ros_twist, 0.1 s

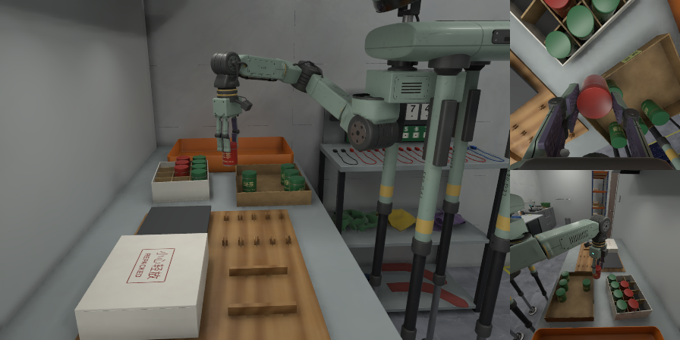R 657 -71 173, -2 0 -100, -58 -81 1, 47. Base. Camera 620 1063 440, -4 -95 -30, -100 4 -1

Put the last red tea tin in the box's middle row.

twist: {linear: {x: 0.243, y: 0.027, z: 0.000}, angular: {x: 0.00, y: 0.01, z: -0.11}}
gripper: {position: 0.042}
cmd_vel: {linear: {x: 0.000, y: 0.000}, angular: {z: 0.00}}
